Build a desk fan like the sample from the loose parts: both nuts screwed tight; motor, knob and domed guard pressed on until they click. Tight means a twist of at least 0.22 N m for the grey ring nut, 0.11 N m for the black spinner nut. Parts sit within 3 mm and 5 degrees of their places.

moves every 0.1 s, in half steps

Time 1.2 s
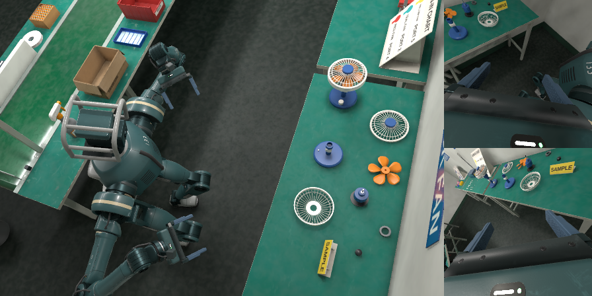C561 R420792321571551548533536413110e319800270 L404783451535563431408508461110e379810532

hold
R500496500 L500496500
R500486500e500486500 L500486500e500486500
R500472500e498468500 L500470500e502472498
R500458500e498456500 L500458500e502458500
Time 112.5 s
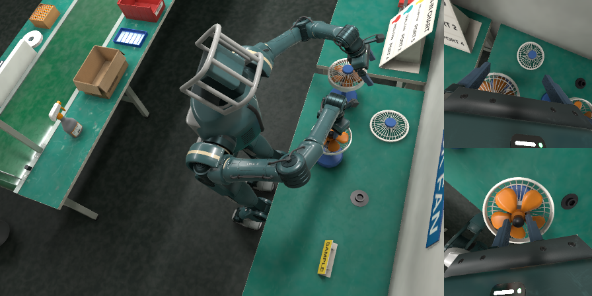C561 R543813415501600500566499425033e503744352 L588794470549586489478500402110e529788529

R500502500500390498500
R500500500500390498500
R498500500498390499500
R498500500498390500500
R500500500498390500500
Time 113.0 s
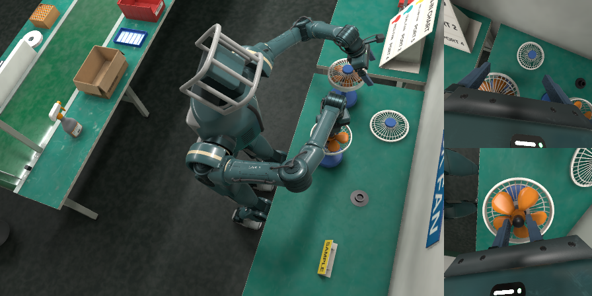C561 R543813415501600500596499526033e505749350 L588794470549586489478500402110e529788529

R500500500500392498500
R500500500500390498500e501510496
R500502500500390498500
R500500500498390499500
R498500499498390500500
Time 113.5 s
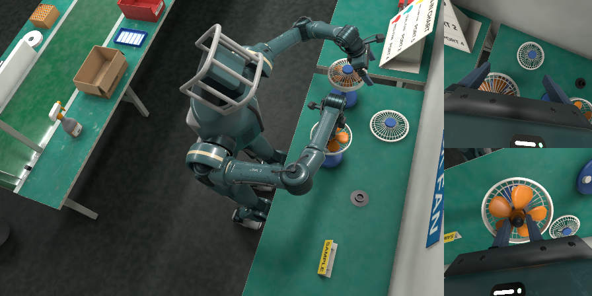C561 R543813415502600500539499592033e505753349 L588794470549586489478500402110e529789529

R498500499498398500500
R500500500500436500500
R500502500500476500500
hold
R500500500500500500481
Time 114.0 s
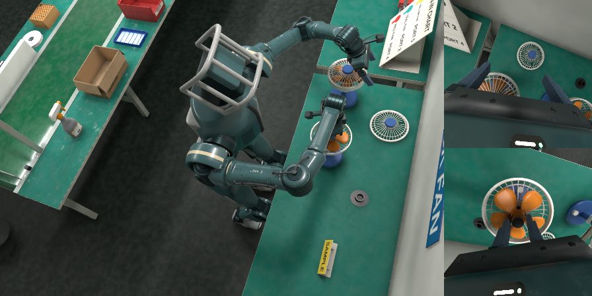C561 R543813415501600500490500600033e506755348 L588794470549586489478500402110e529789529

hold
hold
hold
hold
hold
R500500502500546500500
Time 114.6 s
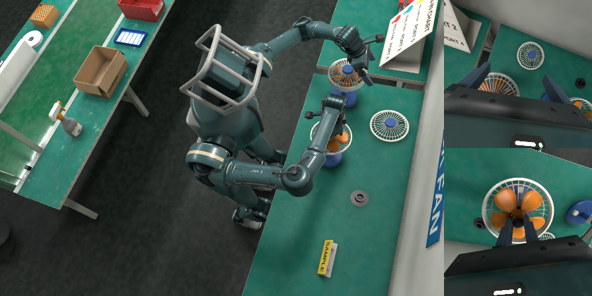C561 R542813414501600500490500600023e506755348 L588794470549586489478500402110e529789529

R500502502500590500500e497482503
R500502502502608500500
R502504501502610501500
R502504501502610501500
R502504501502610501500
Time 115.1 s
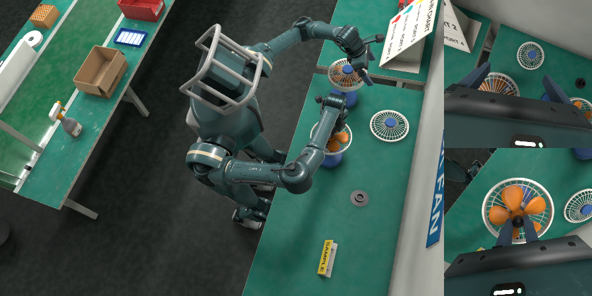C561 R543814415501600500580499560023e505752349 L588794470549586489478500402110e529789529

R502504501502610501500
R502504500500610502500
R502504500500610502500
R500504500500610502500e495480505
R500504500502610501500
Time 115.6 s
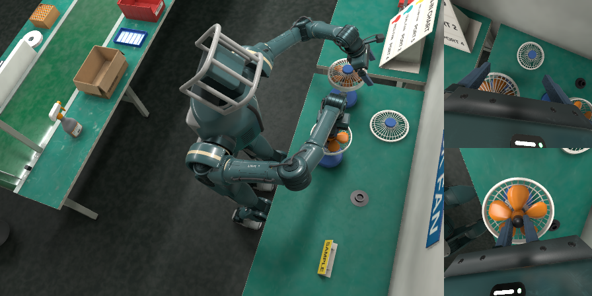C561 R543814415501600500593499463023e504747351 L588794470549586489478500402110e529789529

R500504500502610501500
R500504500502610501500
R500504500500612502500
R500502500502610501500e493474512
R498502500502610501500
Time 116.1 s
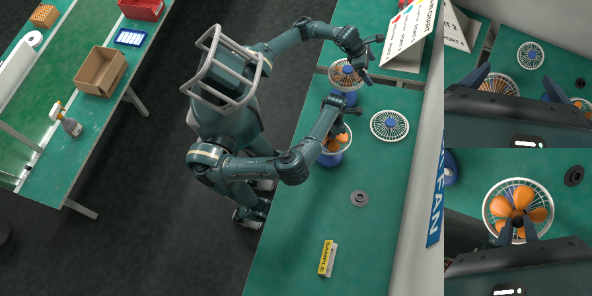C561 R543814414502600500518499402023e502741353 L588794470549586489478500402110e529788529

R498502500503610503500
R498502500503610503500
R499502502502610501500
R499502502502604501500
R499502502502580501500
